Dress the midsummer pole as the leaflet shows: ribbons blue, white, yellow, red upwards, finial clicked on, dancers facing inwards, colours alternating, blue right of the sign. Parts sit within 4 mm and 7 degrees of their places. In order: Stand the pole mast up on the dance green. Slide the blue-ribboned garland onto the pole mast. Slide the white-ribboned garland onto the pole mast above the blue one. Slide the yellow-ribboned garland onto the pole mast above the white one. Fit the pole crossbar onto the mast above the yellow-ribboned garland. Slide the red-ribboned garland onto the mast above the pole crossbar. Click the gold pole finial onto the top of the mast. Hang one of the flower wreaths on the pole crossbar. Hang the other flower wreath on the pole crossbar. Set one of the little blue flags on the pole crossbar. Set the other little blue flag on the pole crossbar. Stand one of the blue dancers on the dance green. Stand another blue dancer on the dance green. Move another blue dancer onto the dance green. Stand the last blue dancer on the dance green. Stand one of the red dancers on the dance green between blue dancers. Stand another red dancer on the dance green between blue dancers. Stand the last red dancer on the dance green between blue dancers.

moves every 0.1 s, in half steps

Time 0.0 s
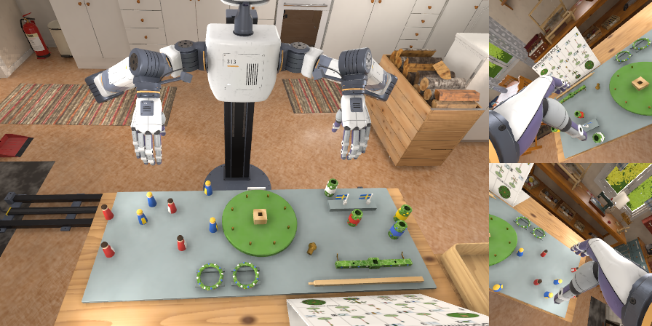C546 R444637397500600500505500400096t515488623i521606624m504606625r487607622l472604602e385631463 L576634404500600500495500600096t515512623i521394624m504394625r487393622l472396602e627629477

hold
B500504497
B500515490
B500529480
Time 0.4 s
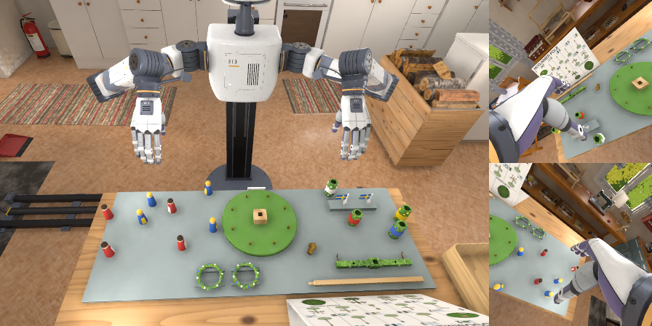C546 R444637398501600500503500400096t515488623i521606624m504606625r487607622l472604602e386631464 L576634403500600500497500600096t515512623i521394624m504394625r487393622l472396602e629629475

B500543472
B498553465
B497559461
B496561459
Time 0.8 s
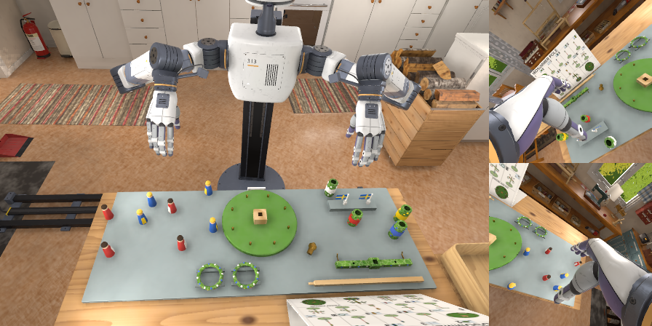C546 R453637406500600500493500400096t515488623i521606624m504606625r487607622l472604602e400631477 L585634398500600500507500600096t515512623i521394624m504394625r487393622l472396602e642629464

B493557461
B492550466
B494541472
B495527481
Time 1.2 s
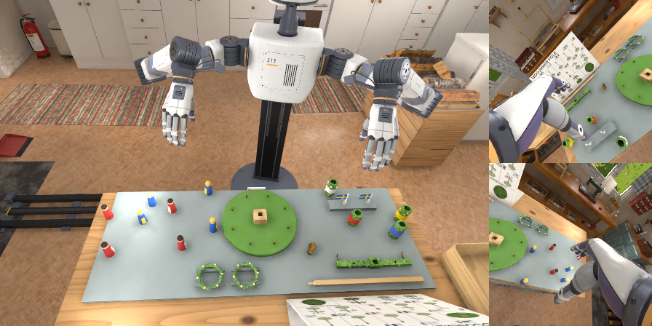C546 R462637415500600500483500401096t515488623i521606624m504606625r487607622l472604602e416631491 L592634394500600500517500599096t515512623i521394624m504394625r487393622l472396602e656629454

B497512491
hold
hold
hold
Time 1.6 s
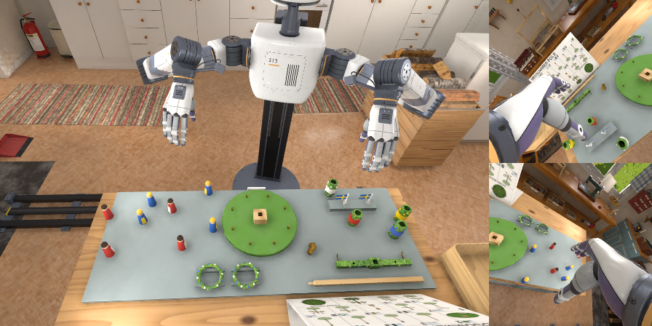C546 R461637416500600500482500402096t515488623i521606624m504606625r487607622l472604602e418631494 L590634394500600500517500598096t515512623i521394624m504394625r487393622l472396602e658629452

hold
hold
hold
hold
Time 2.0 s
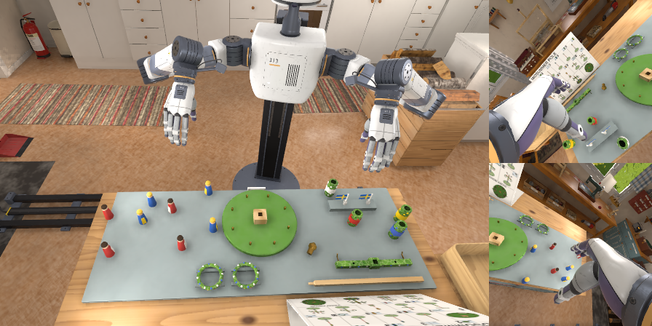C546 R462637416500600500483500402096t515488623i521606624m504606625r487607622l472604602e418631494 L591634394500600500517500598096t515512623i521394624m504394625r487393622l472396602e658629452

hold
hold
hold
hold
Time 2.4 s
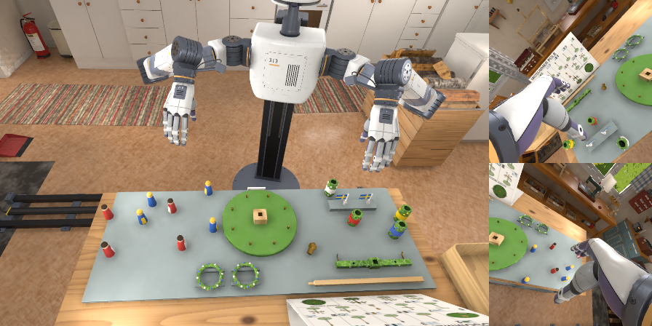C546 R462637416500600500482500402096t515488623i521606624m504606625r487607622l472604602e418631494 L591634394500600500517500598096t515512623i521394624m504394625r487393622l472396602e658629452

Li501500500r500505501
Lm501500500r500528499l501515506
Li502500500m502500500r501560478l505546502
Lr502559452l507563478
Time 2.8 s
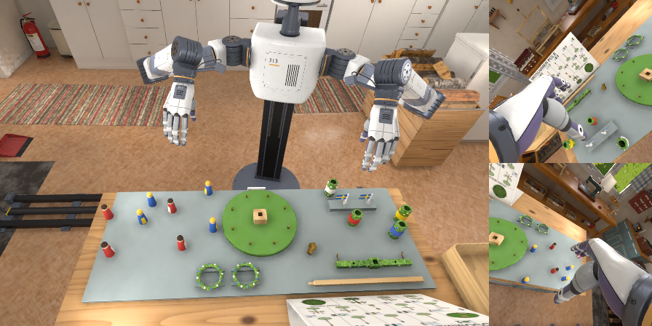C546 R461637416500600500482500402096t515488623i521606624m504606625r487607622l472604602e418631494 L591634394500600500517500598096t515512623i523395624m505394625r486440612l474427609e658629452

Lr503535447l506548454
Lr502509466l503520458
Ll500501479
Ll500498494
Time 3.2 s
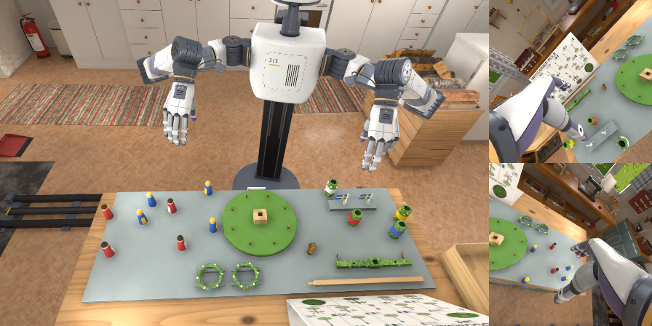C546 R461637416500600500482500402096t515488623i521606624m504606625r487607622l472604602e418631494 L591634394500600500517500598096t515512623i523394624m506394625r490460567l478461562e658629452

Lr500500499l500499497
Ri501500500r500495501 Ll501500497
Rm501500500r500472499l501485506
Ri502500500m502500500r501440477l505454502
Rr502441452l507437478
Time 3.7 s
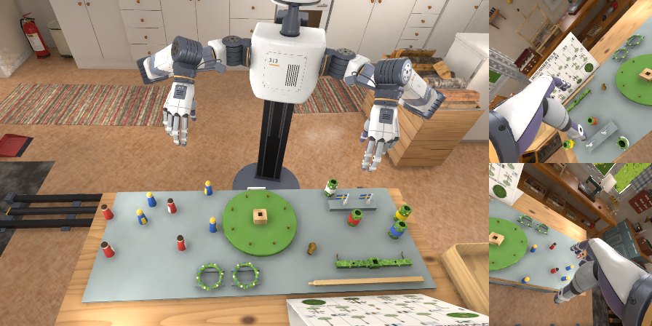C546 R461637416500600500482500402096t515488623i523605624m505606625r485560612l473573609e418631494 L591634394500600500517500598096t515512623i523394624m506394625r490460567l479461560e658629452

Rr505465447l506452454
Rr502492467l504480458
Rl501498479
Rr500500497l500501493
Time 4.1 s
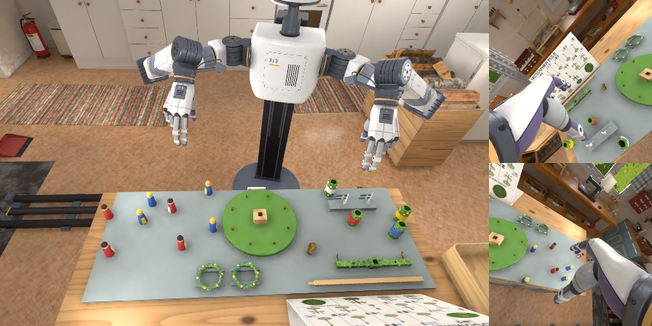C546 R461637416500600500482500402096t515488623i523606624m506606625r490540568l478538563e418631494 L591634394500600500517500598096t515512623i523394624m506394625r490460566l479461560e658629452

R504492500500498496500t500509501i501488501m500491500l501501496 L503508492t500491501i501513501m500509500
R512476499499496486500t500512501i501485501m500488500 L508526476500498500500t500488501i501515501m500512500
R527454494498494472500t500513501i500487500m500488500 L515552455500494500500t500487501i500513500m500512500
R545434491497488452500t500512500i500489500m500488500 L523578431500492500500t500488500i500511500m500512500
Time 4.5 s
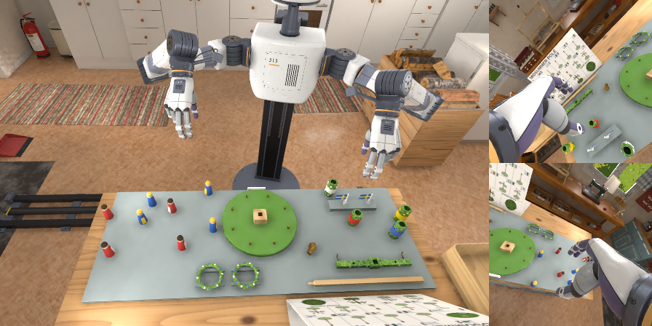C546 R466630415515599499486502401077t515501624i524590625m506594625r490540566l479539559e419631493 L593642387500600500515500599077t515500624i524410625m506406625r490460566l479461560e658632453

R547430491494486439500t500513500i500488500m500488500 L528596414500490500500t500487500i500512500m500512500
R528456496488488439500t500513500i500487500m500488500 L529602408500490500500t500487500i500512500m500512500
R500490504482490441500t500512500i500488500m500488500 L529604408500490500500t500488500i500512500m500512500
R463532511478494446500t500511500i500495500m500488500 L527604410498490500500t500489500i500512500m500512500
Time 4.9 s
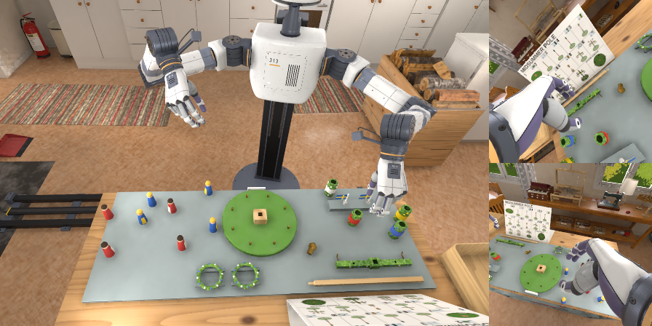C546 R472622415556583494495496400047t515516624i524575625m506579625r490540566l479539559e418637496 L600663368500600501508499600047t515484624i524425625m506421625r490460566l479461560e655640451

R442562522471502460500t500503500i500496500m500495500 L525602410498490500500t500491500i500505500m500512500e469528482
R446580532465512481500t500502500i500498500m500496500e455540655 L524600412498490500500t500491500i500505500m500505500
R459584539466520500500t500499500i500499500m500499500 L528596412498490500500t500497500m500505500
R479568539471522512500t501509498i499495499m500494498r500500498l500500499 L530598412498490500500t500497500
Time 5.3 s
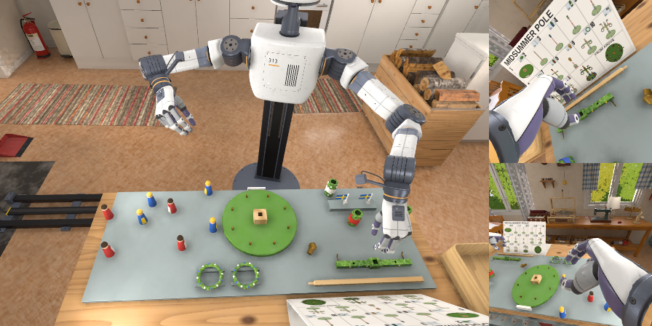C546 R461638421562573470484474405040t515519624i524573625m506573625r490540566l479539559e409646525 L605684349500600501501499600030t515476624i524431625m506430625r490460566l479461560e647646446

R496548530479518519500t500501500i500499500m500499500r500500499l500500501 L533600410496490500500t500497499i500503499m500504499r500500499
R503524514489510513500t500510498i500495499m500495499r500500499l500500499 L526588422496492500500t501488497i499506498m500506498r500500497l500500498
Rt499498501i500502501m501502501r500500501l500500501 L519574437498494500500t500499500i499500500m501500500r500499500l501500500
R498502500 L509556465498496498500i500498501l500500501
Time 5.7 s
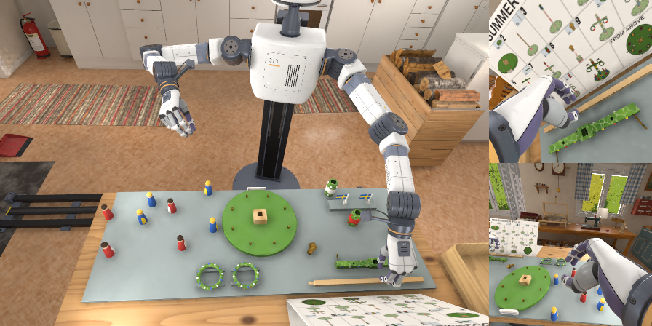C546 R462643423554574460481465408031t515524624i523570625m506571625r490540566l479539559e407640537 L611702334499600501496499600021t515470623i523434625m506434625r490460565l479461559e630650439

Rm500503501 L503540486m500497501r500500501l500500501
Ri500501500 L502520496
hold
hold
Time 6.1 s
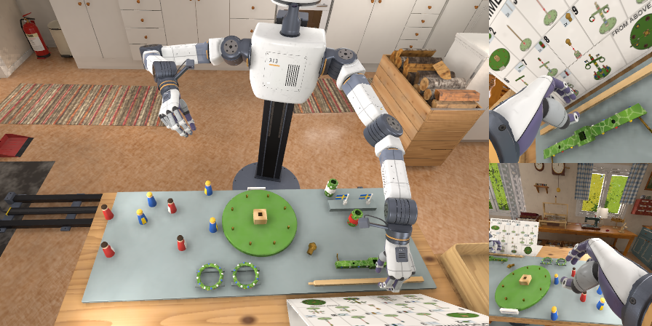C546 R462643423554574461481465408036t515521625i523572626m506573626r490540566l479539560e407640537 L611706333500600500495500600027t515474624i524432626m506432625r490460566l479461560e626651438

hold
hold
L498500500
L500510502
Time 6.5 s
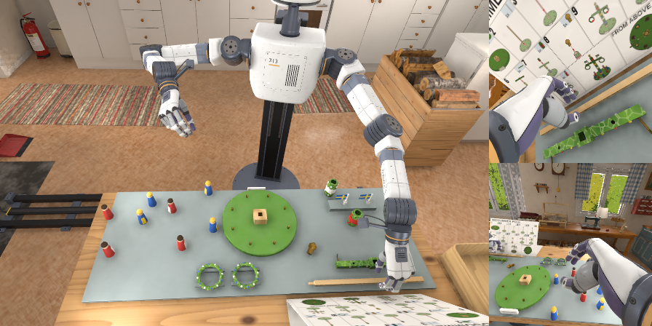C546 R461643423554574461481465408036t515521625i523572626m506573626r490540566l479539560e407640537 L611706333500600500495500600027t515474624i524432626m506432625r490460566l479461560e626652438

L498522502
L500532502500498502500
L498534502
L500530502
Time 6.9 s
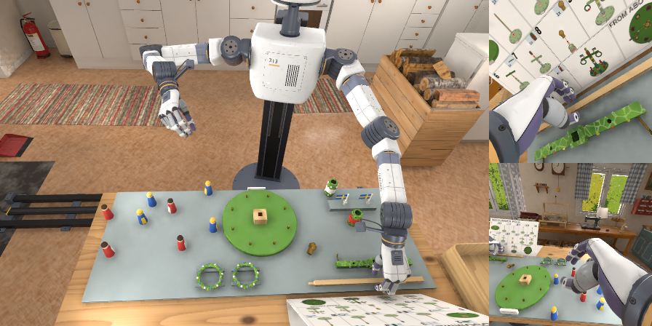C546 R461643423554574461481465408036t515521625i523572626m506573626r490540566l479539560e407640537 L610713334499600500494500600027t515474624i524432626m506432625r490460566l479461560e625654439

L500522502t500495500i500505500m500505500
L500510500
L500502500500502500500t500495500i500506500m500505500
Lt500496500i500506500m500505500
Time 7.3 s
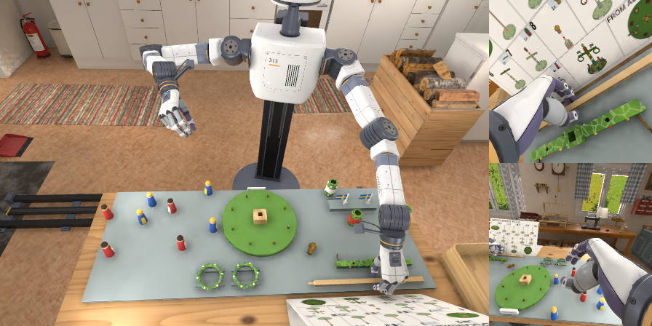C546 R461643423554574461481465408036t515521625i523572626m506573626r490540566l479539560e407640537 L610714334499600500495500600017t515469624i524438626m506437625r490460566l479461560e624655439

L500500500500500500500t500496500i500506500m500505500
Lt500496500i500506500m500505500
Lt500501500i500501500m500505500
Lt500496499i500503499m500501499
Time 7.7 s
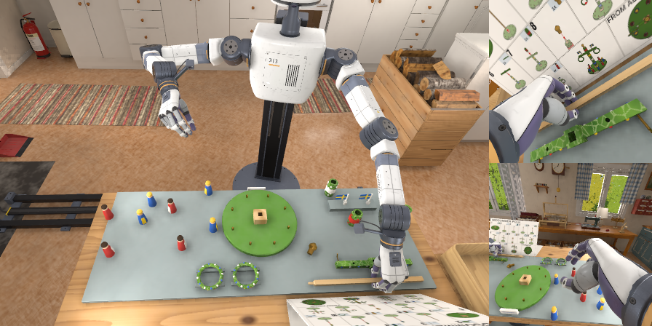C546 R461643423554574461481465408036t515521625i523572626m506573626r490540566l479539560e407640537 L610714334499600500495500600012t515469625i524442626m506442626r490460566l479461560e624655439

Lt501491497i499505498m500502498r500499498l500500498
Lt501485495i499507497m500504497r500500497l501500497
hold
Lt501487496m500505498r500500497l501499497
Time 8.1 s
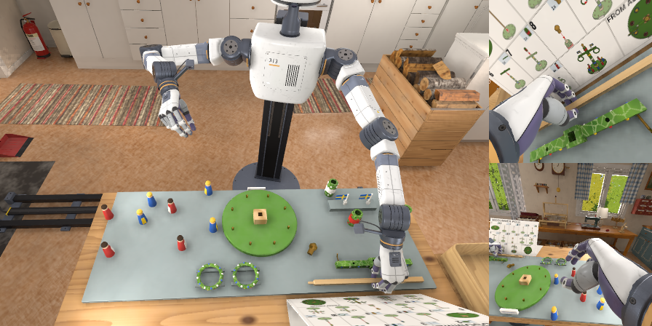C546 R461643423554574461481465408036t515521625i523572626m506573626r490540566l479539560e407640537 L610715334499600500495500600010t515466624i524442625m506441625r490460563l479461557e624655439

Li498508498r500500497
L500496500l500500498
L500474500r500500497l500500498
L500450500
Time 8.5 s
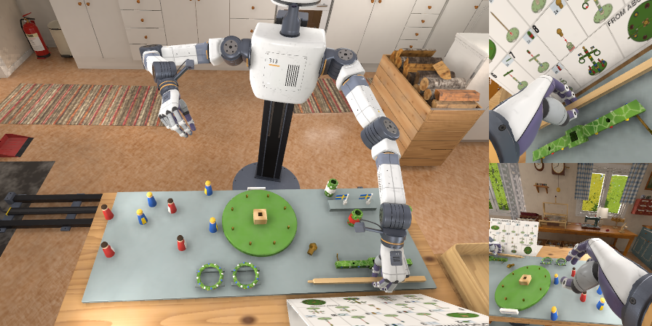C546 R461643423554574461481465408036t515521625i523572626m506573626r490540566l479539560e407640537 L610711334499600500495500600010t515466624i524442626m507441625r490460560l479460554e625655439

L496442504498500502500m499506498r500499497l500499498
L485448511496504506500e539486509
L460452527491510519500e563500523
L435452545488518531500t502487496r499499499l500499498
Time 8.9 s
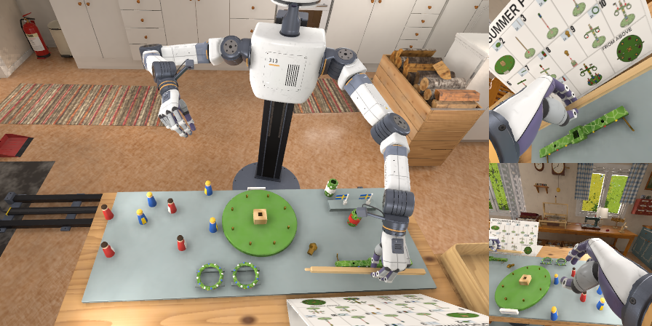C546 R461643423554574461481465408036t515521625i523572626m506573626r490540566l479539560e407640537 L604700338490599495499505600010t515466624i524442626m506442625r490459558l479459552e634652442

L415452562483524539500
L401450569481526545500
L395452573480524549500r500499499
L393454568482522549500e535532539
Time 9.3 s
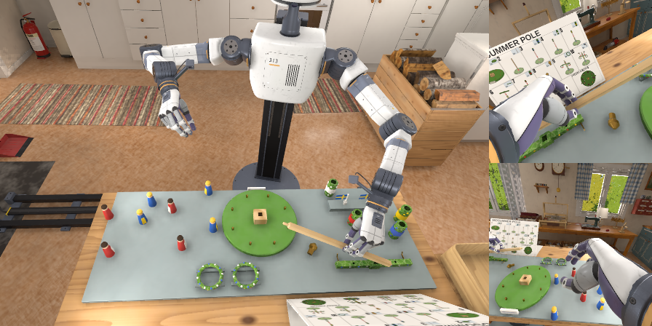C546 R461643423554574461481465408036t515521625i523572626m506573626r490540566l479539560e407640537 L582689352459590486513521597010t515466624i524442626m506442625r490458556l478458551e648659451

L393458568484520551500e522532532
L391458566486520553500
L393460566488516551500
L391462566490514549500
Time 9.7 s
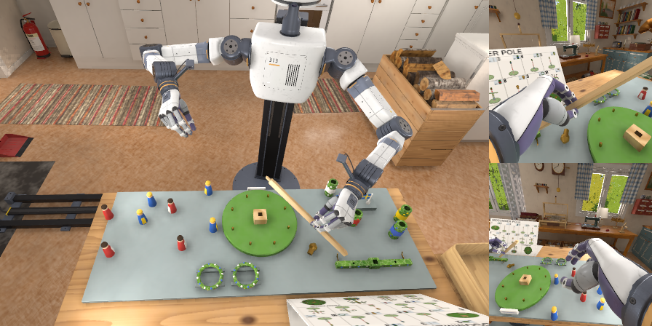C546 R461643423554574461481465408036t515521625i523572626m506573626r490540566l479539560e407640537 L558680366428568485515536592010t515466624i524442626m506442625r490458556l478458551e650667457

L391462566495510546500
L391462566499506540500
L389460572504504534500
L391460572506500529500
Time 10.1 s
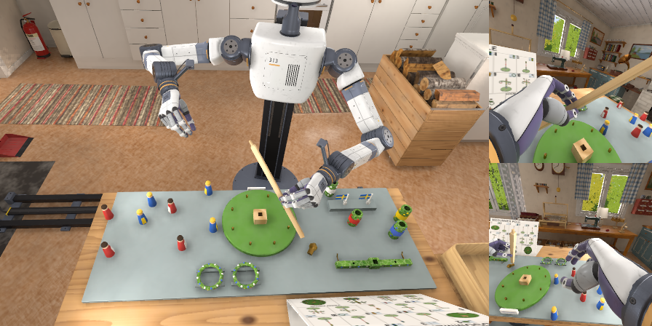C546 R461643423554574461481465408036t515521625i523572626m506573626r490540566l479539560e407640537 L534670381412545489508539592010t515466624i524442626m506442625r490458556l478458551e640681461

L395462571508498523500
L401466567511496519500
L420476554509496515500
L443490538505498510500
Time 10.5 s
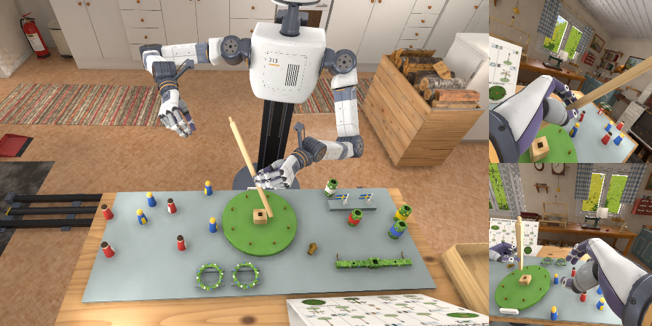C546 R461643423554574461481465408036t515521625i523572626m506573626r490540566l479539560e407640537 L515664393407535489501533594010t515466624i524442626m506442625r490458556l478458551e618696467

L470514520
L491532507502500502500
L500526500
hold
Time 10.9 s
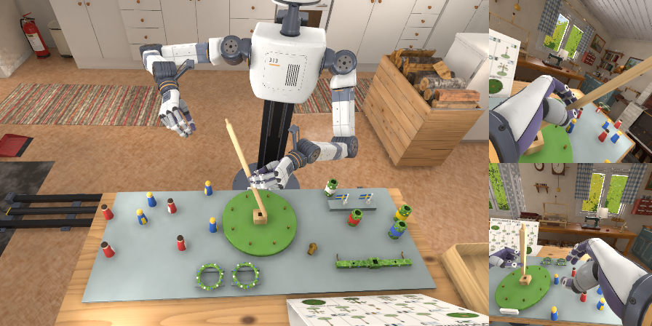C546 R462643423554574461481465408036t515521625i523572626m506573626r490540566l479539560e407640537 L513668395406533489500532595010t515466624i524442626m506442625r490458556l478458551e614700470

L500500500
hold
L500502502
L495504508500500504500
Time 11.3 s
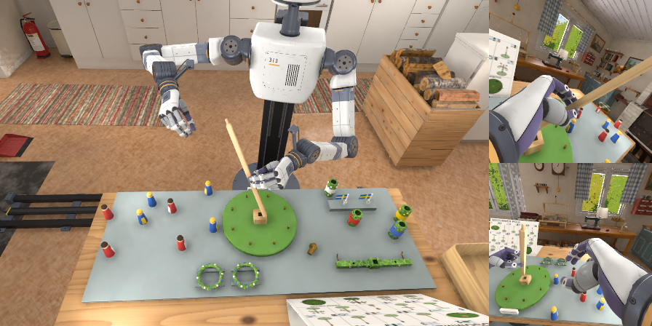C546 R461643423554574461481465408036t515521625i523572626m506573626r490540566l479539560e407640537 L513668395406533489500532595010t515466624i524442626m506442625r490458556l478458551e615700470

L491508513500500506500
L487510515502500506500
L487508513504500506500
L496504504505500508500
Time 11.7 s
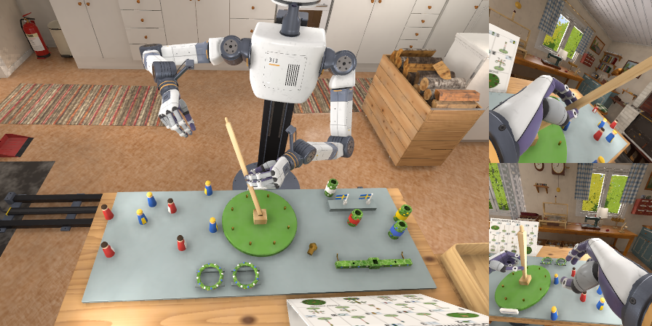C546 R461643423554574461481465408036t515521625i523572626m506573626r490540566l479539560e407640537 L510670398405529490499531595010t515466624i524442626m506442625r490458556l478458551e612702474

L506500494509500511500
L511498491511500511500
L513496489511500513500
L515496487511500513500
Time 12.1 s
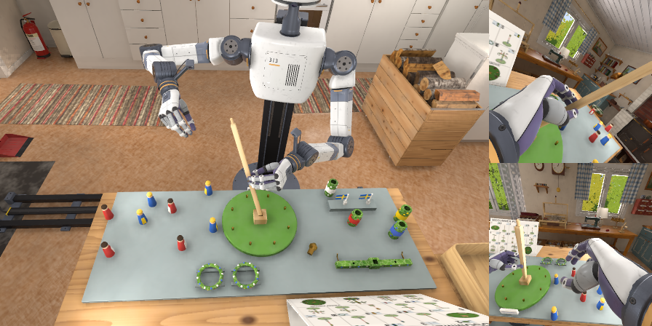C546 R461643423554574461481465408036t515521625i523572626m506573626r490540566l479539560e407640537 L512669396403521491496523597010t515466624i524442626m506442625r490458556l478458551e612703475

L515496487511500513500
L515498487511500513500
L515498487511500513500
L515498487513500513500
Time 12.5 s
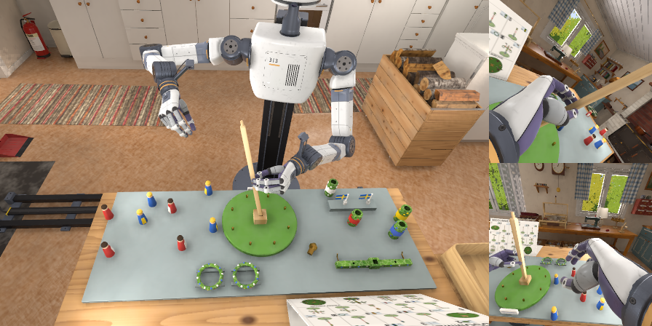C546 R461643423554574461481465408036t515521625i523572626m506573626r490540566l479539560e407640537 L516668393401512493495515599009t514466624i524443626m506441625r490458556l478458551e614703475

L515498487511500513500t503488497i499508497r500499499
L515498485511500513500
L515500485511500513500e514496495
L515500487511500513500
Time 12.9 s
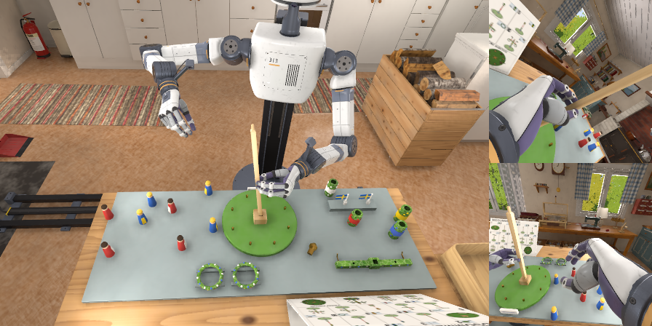C546 R461643423554574461481465408036t515521625i523572626m506573626r490540566l479539560e407640537 L519668390400504494494506600010t515467624i524443626m506442625r490457556l478458551e616702474

L515502487513500513500
L515502487513500513500
L515506487511500513500
L513514489509500511500
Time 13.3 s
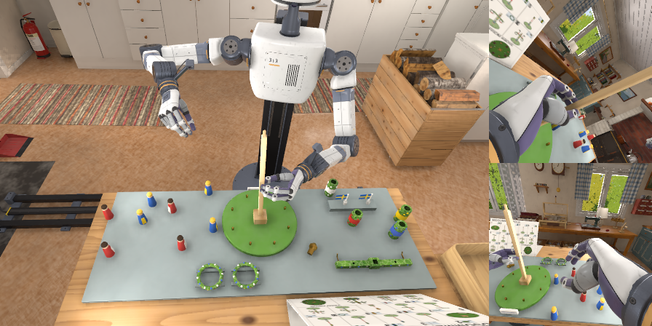C546 R461643423554574461481465408036t515521625i523572626m506573626r490540566l479539560e407640537 L522668388400495494494497600010t515467624i524443626m506442625r490457556l478458551e618701474

L511522489507500509500
L509530493
L506530494500500500500t504486496
L502520498
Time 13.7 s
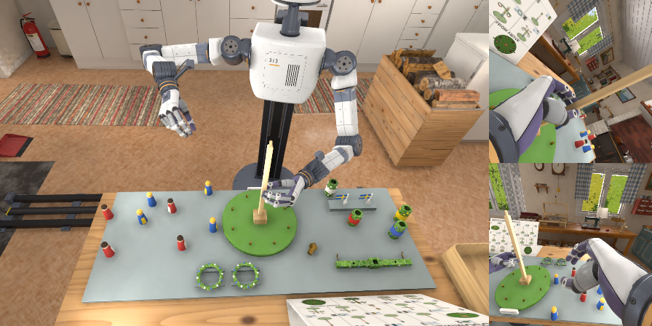C546 R461643423554574461481465408036t515521625i523572626m506573626r490540566l479539560e407640537 L524674386400493494494494600010t515467625i524443626m506442625r490457556l478458551e621701474

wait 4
Lt502490497i498505498m500504498
Lt501497499i499502499m500501499
Lt500501500i500499500m500499500
Lt500503500i501497500m500497500
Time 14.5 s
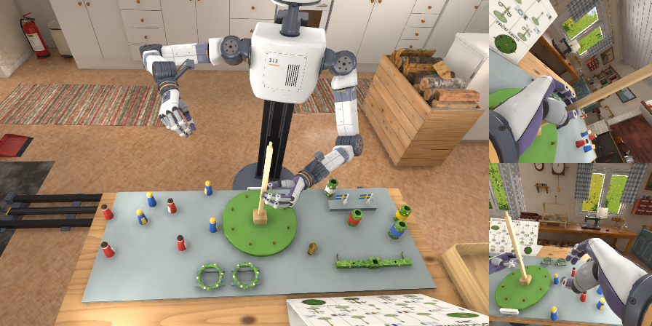C546 R461643423554574461481465408036t515521625i523572626m506573626r490540566l479539560e407640537 L523674386400493494494494600012t515468625i524442626m506441625r490457556l478458551e621701474

Lt500505500i500495500m500495500
L506500500t501509500i500489500m500491500r500502504l500501503
L528502502t500506500i500491500
L556506502500500498500t500503500r500502507l501502506
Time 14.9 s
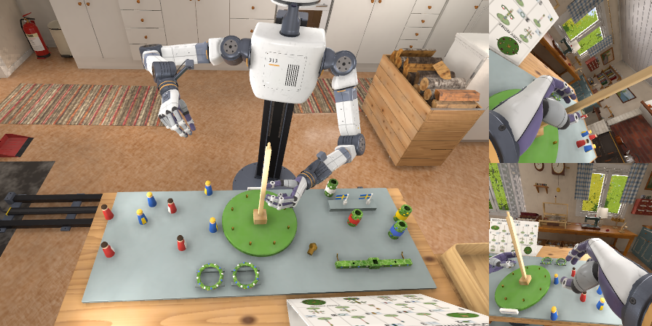C546 R461643423554574461481465408036t515521625i523572626m506573626r490540566l479539560e407640537 L527675386400493494494494600029t515476625i524432626m506432625r490459559l478460553e624700474

L590510500503498488500t500511500i500487500m500487500r500501505l500501503
L614510498504494478500r500500503
L631512495504492470500r500500502l500500502
L637514494506492466500r500500502e615434518
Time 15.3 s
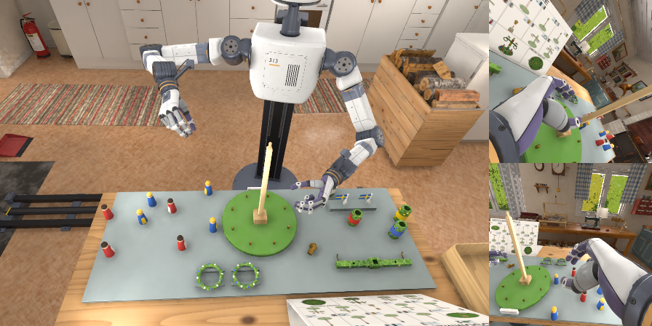C546 R461643423554574461481465408036t515521625i523572626m506573626r490540566l479539560e407640537 L552678386401510489488493599051t515486625i524420626m506420625r490459564l478461557e643694478

L639512492507494464500r500500502
L637510492507494464500r500500502l501500502
L639508490505494464500
L637506492504494466500
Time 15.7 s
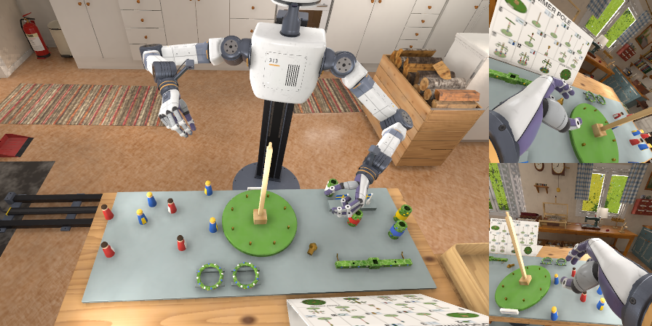C546 R461643423554574461481465408036t515521625i523572626m506573626r490540566l479539560e407640537 L582681384408536485481493598052t515487625i524420626m506420625r490460566l479461559e665676482

L639506490506494466500
L635506492506494468500
L637510490504494468500
L637514490504494466500
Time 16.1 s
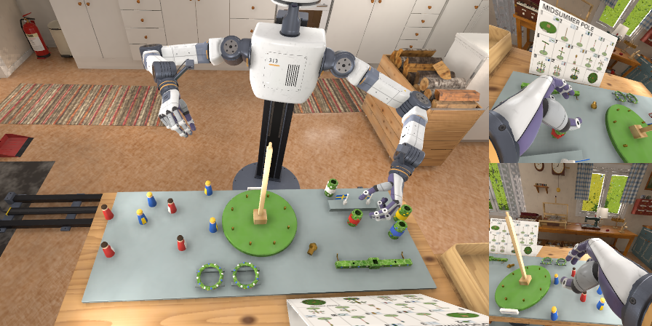C546 R461643423554574461481465408036t515521625i523572626m506573626r490540566l479539560e407640537 L611684382419557483475494597052t515487625i524420626m506420625r490460566l479461559e678658489

L635520492504494466500
L633526492504496466500
L631532491504496468500
L623534493504496470500
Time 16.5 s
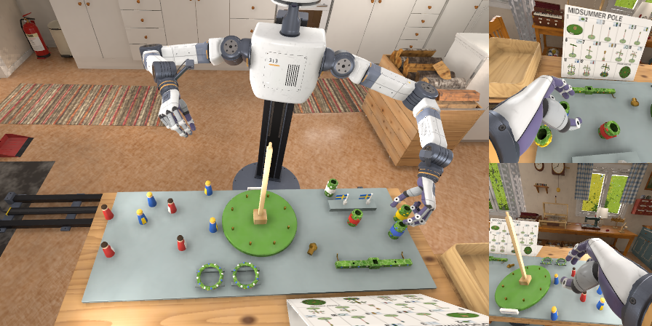C546 R461643423554574461481465408036t515521625i523572626m506573626r490540566l479539560e407640537 L640690380436574482471498596052t515487625i524420626m506420625r490460566l479461559e682649492

L599532495502496474500
L567530495501496480500
L523530492501498488500
L491530491
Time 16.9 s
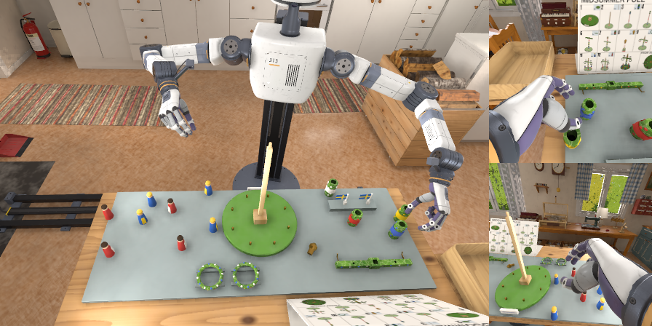C546 R461643423554574461481465408036t515521625i523572626m506573626r490540566l479539560e407640537 L652697379445582482469500595052t515487625i524420626m506420625r490460566l479461559e682649492

L484520495
L492506497
hold
hold
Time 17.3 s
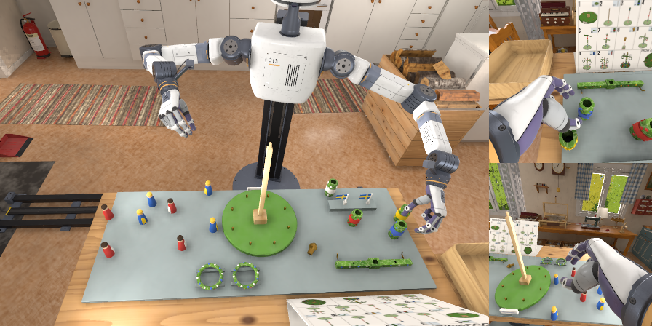C546 R461643423554574461481465408036t515521625i523572626m506573626r490540566l479539560e407640537 L650698378446582482469500595052t515487625i524420626m506420625r490460566l479461559e681652492

L494506498
L486514495
L478522492
L474526492
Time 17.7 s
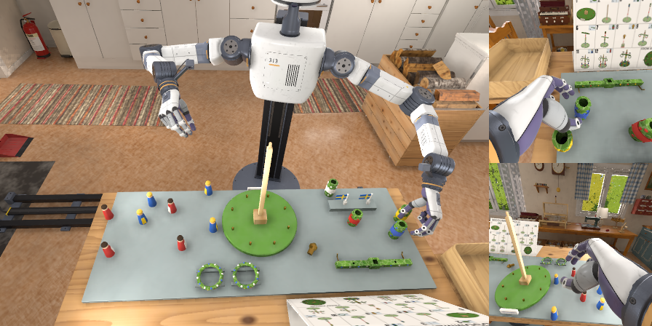C546 R461643423554574461481465408036t515521625i523572626m506573626r490540566l479539560e407640537 L647702377446582482469500595052t515487625i524420626m506420625r490460566l479461559e680654490

L476526492
L480524493t500495500i500505500m500505500
L486520495502500500500
L488516497t500495500i500505500m500505500
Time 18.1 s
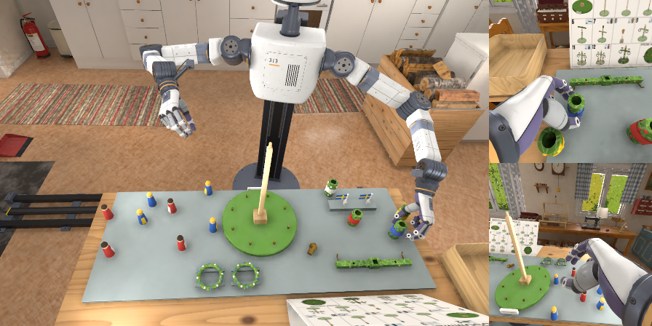C546 R461643423554574461481465408036t515521625i523572626m506573626r490540566l479539560e407640537 L643707376445582483469499595044t515483625i524424626m506424625r490460566l479461559e677658488

Lt500495500i500506500m500505500
L498502500t500496500i500506500m500505500
Lt500496500i500506500m500505500
Lt500495500i500507500m500505500
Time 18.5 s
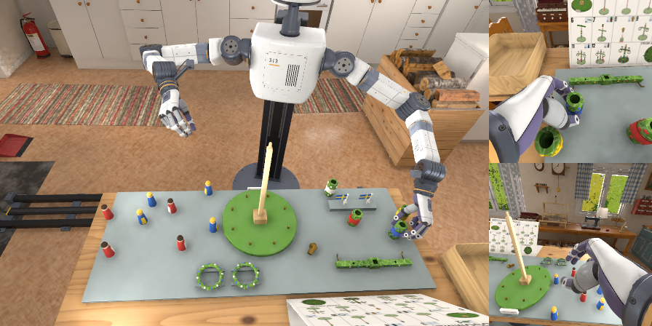C546 R461643423554574461481465408036t515521625i523572626m506573626r490540566l479539560e407640537 L643707376445582483469499595033t515478625i524431626m506430625r490460566l479461559e677659488

Lt500495500i500506500m500505500
Lt500499500i500502500m500505500
Li499501499m500505500
Lm500505500
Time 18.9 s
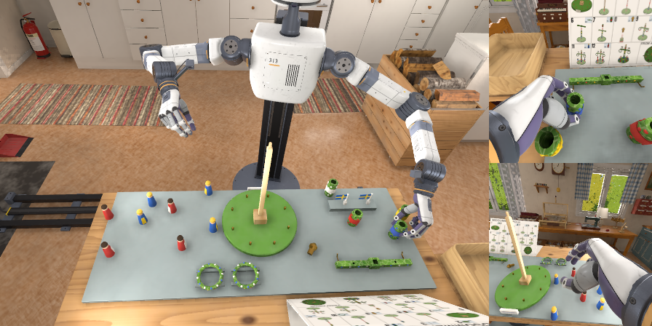C546 R461643423554574461481465408036t515521625i523572626m506573626r490540566l479539560e407640537 L643707376445582483469499595030t515479625i524432626m506435626r490460566l479461559e677659488

Lt500492498i499506499m500501499
Lt501486497i499508499m500501499r500500497l500500498
L500496500
L500474500t501489498m500503499r500500497l501500497
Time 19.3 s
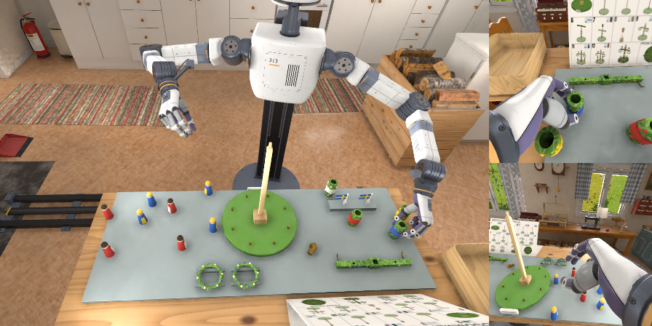C546 R461643423554574461481465408036t515521625i523572626m506573626r490540566l479539560e407640537 L642707376445582483469499595027t515476624i524433626m506435625r490460564l479461557e677659488

L500452500i499508498r500500497
L496444500r500500497l501499498
L484444501500502500500t501489498r500500497l500500498
L460438503500506500500i499508498r500500497l500500498
